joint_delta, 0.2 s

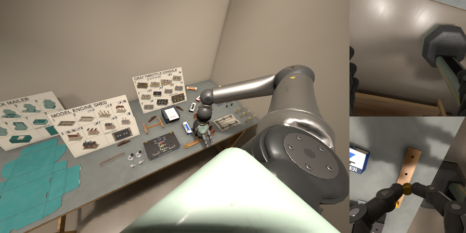R joints 95 76 -124 119 -65 -13 -64, 364 -400 86, 0 -2 -100, -97 -24 1, 8, tips 0 -14 144, 23 83 143, 0 11 146, -23 84 143. L joints 12 146 -25 128 -48 37 -146, 317 483 384, 0 0 -100, 0 -100 0, 126, tips 0 76 145, 23 -74 147, 0 -74 147, -23 -74 147. Torso joints 866. Base. Head -34 49. Camera 117 -45 740, 54 -37 -75, -57 -82 0

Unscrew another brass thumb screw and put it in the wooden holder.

R465522506467527498634492t500511496i500500500m500483492r500505496 L499500501499500500500500 B500500500
